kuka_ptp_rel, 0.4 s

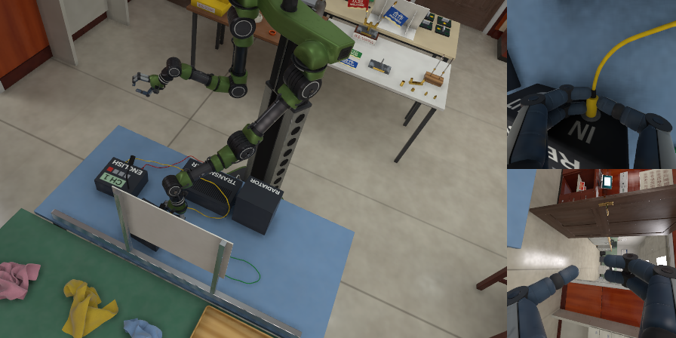R joints 26 -10 125 0 -80 -1, 528 -434 287, 87 -41 -26, 24 -11 96, 32, tips 0 -25 129, 12 24 131, -12 24 131. L joints -5 33 43 -18 -85 -54, 645 168 28, 18 -28 -94, -42 84 -34, 8, tips 0 14 128, 12 -9 130, -12 -12 130. Torso joints 738. Base. Camera 1063 1008 1631, -45 -43 -78, -81 57 16

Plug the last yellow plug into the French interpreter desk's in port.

R: PTP_REL {A1 0.15, A2 -0.11, A3 0.13, A4 0.12, A5 0.02, A6 -0.12}
L: PTP_REL {A1 -0.49, A2 -2.05, A3 3.51, A4 0.10, A5 -1.50, A6 0.02}
L: GRIP(0.0)
SET_base({forward 0.3, left 0.1, turn_left 0.02})
